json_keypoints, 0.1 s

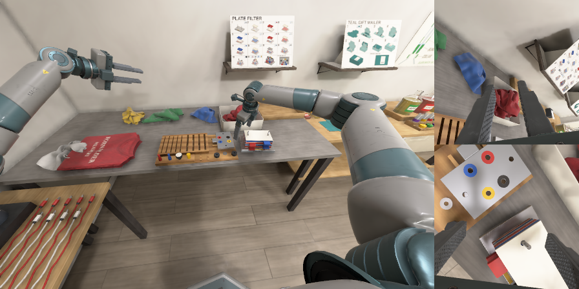R 731 -376 128, 26 -5 -96, 51 -84 18, 120. L 906 91 415, 57 -74 -35, -3 -45 89, 34. Base. Head -18 41. Camera 137 -27 611, 72 -24 -66, -31 -95 0
{"right": {"points": [699.4, -370.4, 244.1, 695.2, -317.2, 115.8, 765.9, -435.3, 140.8]}, "left": {"points": [837.7, 179.9, 457.8, 905.7, 78.9, 439.7, 907.3, 103.3, 391.2]}, "base": [0.0, 0.0, 0.000], "head": [-0.319, 0.712]}

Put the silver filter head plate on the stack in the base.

{"right": {"points": [688.0, -312.5, 219.3, 726.8, -252.8, 100.1, 745.1, -390.1, 119.3]}, "left": {"points": [837.5, 180.0, 457.7, 905.5, 79.1, 439.7, 907.2, 103.6, 391.2]}, "base": [-0.1, 0.0, 0.000]}
